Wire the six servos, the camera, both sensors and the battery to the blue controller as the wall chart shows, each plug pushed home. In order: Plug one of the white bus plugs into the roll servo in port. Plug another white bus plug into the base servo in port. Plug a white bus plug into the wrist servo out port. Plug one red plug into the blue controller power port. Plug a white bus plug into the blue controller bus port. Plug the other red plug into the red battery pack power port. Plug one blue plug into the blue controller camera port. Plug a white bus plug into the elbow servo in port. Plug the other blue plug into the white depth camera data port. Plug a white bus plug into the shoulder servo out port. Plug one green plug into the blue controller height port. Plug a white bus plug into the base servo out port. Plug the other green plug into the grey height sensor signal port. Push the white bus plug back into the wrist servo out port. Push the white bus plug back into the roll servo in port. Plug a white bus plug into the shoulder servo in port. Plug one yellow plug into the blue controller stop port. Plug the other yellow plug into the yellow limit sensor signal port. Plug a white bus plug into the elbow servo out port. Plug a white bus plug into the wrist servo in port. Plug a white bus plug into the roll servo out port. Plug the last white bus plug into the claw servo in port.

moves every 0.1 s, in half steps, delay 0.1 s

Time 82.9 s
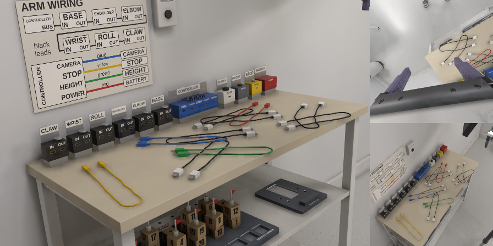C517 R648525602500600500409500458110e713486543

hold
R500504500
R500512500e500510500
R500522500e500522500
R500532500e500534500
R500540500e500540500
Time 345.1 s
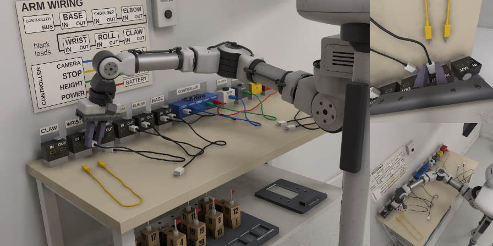C517 R428601539471596503428480434019e530553570

R484500518
R484502518
R484502518
R489502513
R492502510
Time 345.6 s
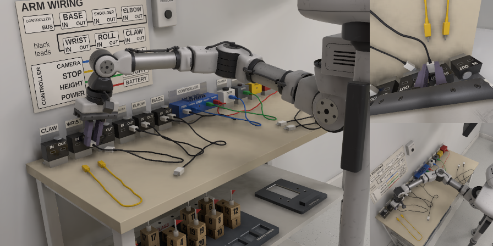C517 R427601540474596501428481433017e528553568

R494502508
hold
hold
R499502504506500492500
R504502499510500483500
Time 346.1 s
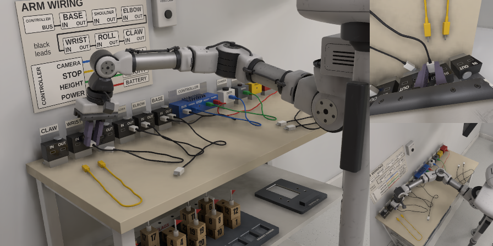C517 R427601540472596502428481434017e529552569

R509502494511498479500
R510500491509498479500
R506500492505498486500
hold
hold
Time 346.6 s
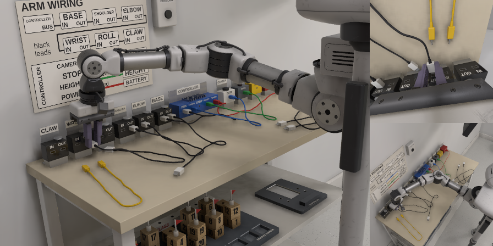C517 R429601538488599510427498432017e522550562

hold
hold
R497500505501500498500
R494500510
R492500508
R492498508
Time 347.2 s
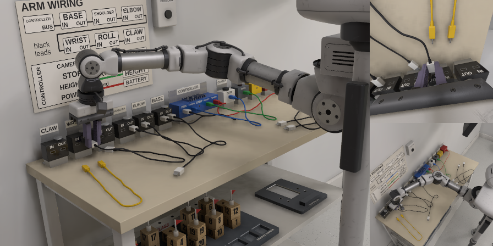C517 R429601539489599511427499431017e521550561

R489498513e492498492
R484502520e494496491
R486502520
R488502517
R496502507
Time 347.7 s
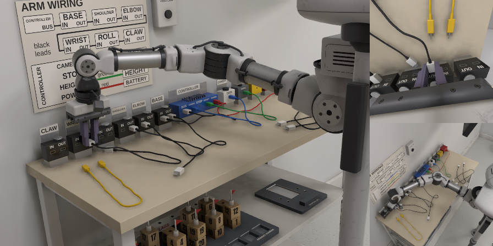C517 R426601541490599510427499431017e520550559

R500502502
hold
R500502502
hold
hold
R498502507500502498500
